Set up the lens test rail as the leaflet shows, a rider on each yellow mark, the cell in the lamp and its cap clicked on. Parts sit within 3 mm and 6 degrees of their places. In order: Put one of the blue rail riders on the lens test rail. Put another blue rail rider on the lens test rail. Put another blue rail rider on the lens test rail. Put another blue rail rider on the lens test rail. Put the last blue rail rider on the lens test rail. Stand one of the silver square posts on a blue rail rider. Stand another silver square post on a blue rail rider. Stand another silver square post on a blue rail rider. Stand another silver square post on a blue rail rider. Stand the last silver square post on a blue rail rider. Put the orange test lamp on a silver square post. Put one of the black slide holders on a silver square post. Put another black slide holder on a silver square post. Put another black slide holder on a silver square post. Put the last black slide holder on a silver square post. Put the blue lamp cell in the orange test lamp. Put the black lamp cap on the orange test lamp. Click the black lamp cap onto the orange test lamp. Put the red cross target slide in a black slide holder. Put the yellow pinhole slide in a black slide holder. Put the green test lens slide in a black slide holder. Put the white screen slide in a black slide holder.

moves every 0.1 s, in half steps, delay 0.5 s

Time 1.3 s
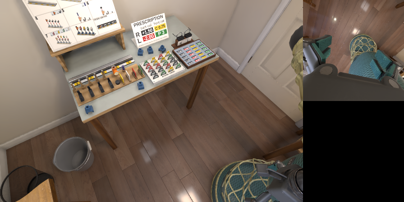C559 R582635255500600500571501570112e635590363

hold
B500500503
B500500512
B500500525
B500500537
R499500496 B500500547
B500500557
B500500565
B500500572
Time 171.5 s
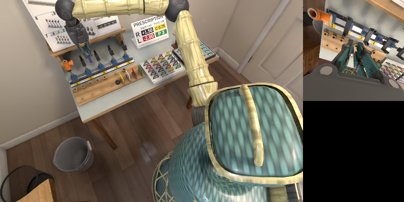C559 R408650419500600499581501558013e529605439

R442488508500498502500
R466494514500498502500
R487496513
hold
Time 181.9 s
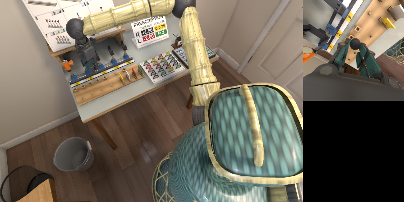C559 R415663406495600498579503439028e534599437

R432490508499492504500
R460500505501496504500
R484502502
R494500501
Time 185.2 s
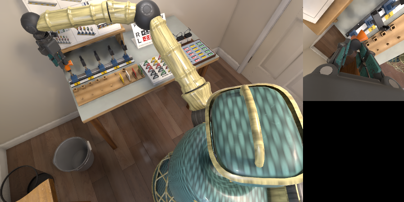C559 R375658409500600500590501457028e495600418

hold
hold
hold
R509496502496500509500
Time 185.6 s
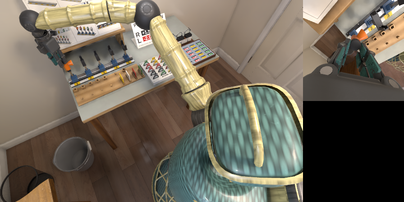C559 R375656409499600500590500457027e495600418

R514494505492500516500
R514494507493500512500
R502502501
R495510495500500500500
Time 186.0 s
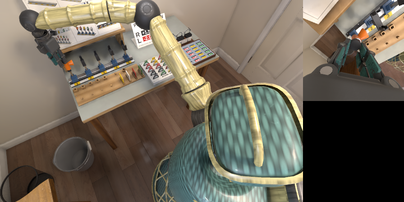C559 R375656409499600500590500457027e495600418

R499512496
R502508500
R500506500
hold
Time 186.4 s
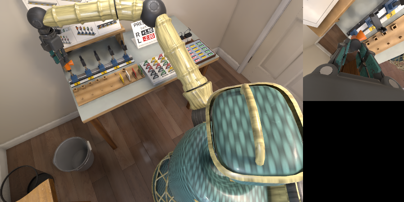C559 R377655410492600496590506457027e502600423

hold
hold
R500500500500500500512
hold
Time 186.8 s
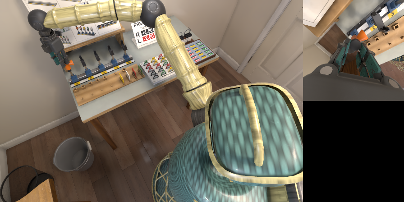C559 R377658410492600496590506457027e501601423

hold
hold
hold
hold
R500488498e501490494
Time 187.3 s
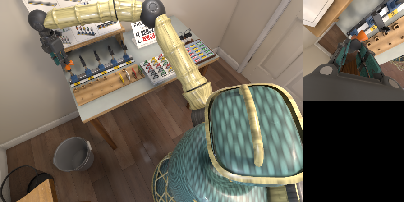C559 R377658410492600496590506457028e501601423

R500478498
R501474498
R501480498500500500460
R500488500503500495500
R500494500505500488500
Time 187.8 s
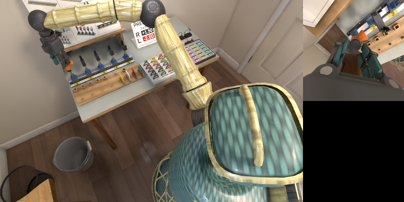C559 R377658410492600496590506457040e501601423

R500498498505500488500
R500500500504500493500
hold
hold
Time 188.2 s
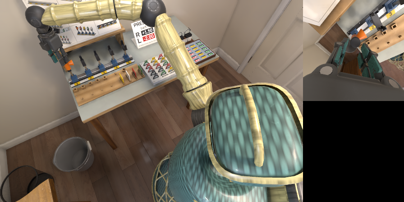C559 R377653410492600496590505457032e502599422

hold
hold
hold
R500504500
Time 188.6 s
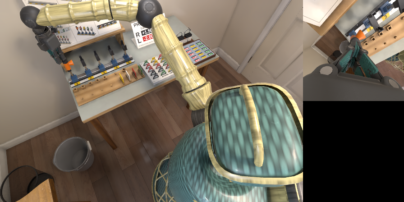C559 R377653410499600499590501457000e498598418

R498508500501500498500
R498508500
R498506499500500500500
R497502497
R495502495
R492502494
R493504496
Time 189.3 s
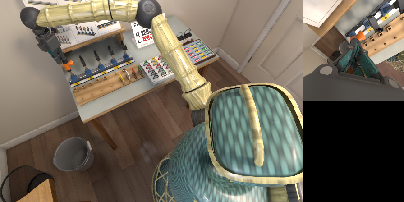C559 R377654410500600500590500457000e497598418

R495510497
R498518499
R500526498
R500532500
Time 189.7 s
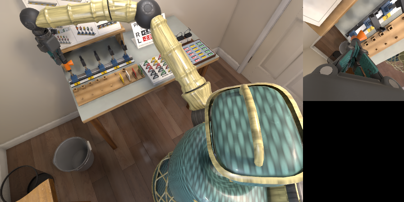C559 R376655409499600500590500457000e496599418

R499532502
R499530502
R499520502
R499508502
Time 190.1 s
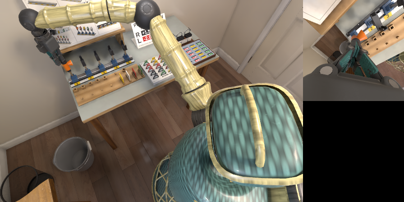C559 R375655409499600500590501457000e495599417

R500496502
R500486500
R500482498
hold
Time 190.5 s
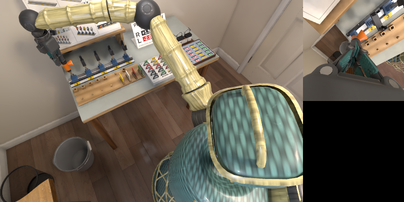C559 R375655409499600501590501457000e495599417

R500496498
hold
hold
hold
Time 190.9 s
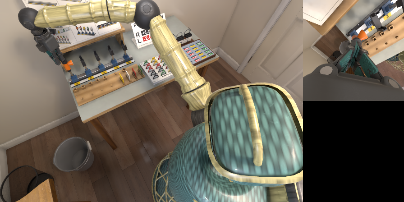C559 R375654409499600500590500457000e495599417

hold
hold
R502500500500500500540
R501500498500500500540
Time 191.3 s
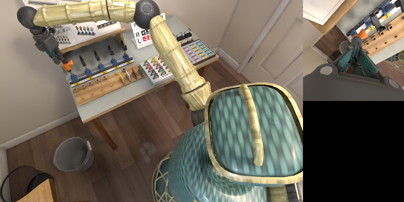C559 R375653409499600500590500457000e495598417

R500498498500500500540
R500498498500500500530
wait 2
R504500501499500504500
R511502503493500512500
